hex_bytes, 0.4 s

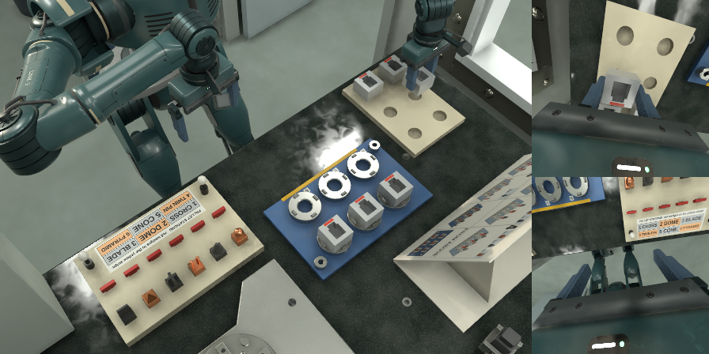R -127 828 656, 0 100 0, -74 0 -67, 110. L 339 999 897, 6 100 -7, -79 0 -61, 51. Base. Camera 1085, -2 85 53, 100 2 0

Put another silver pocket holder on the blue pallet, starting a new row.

8008008008008008000008CEC11716800800800A12800800800
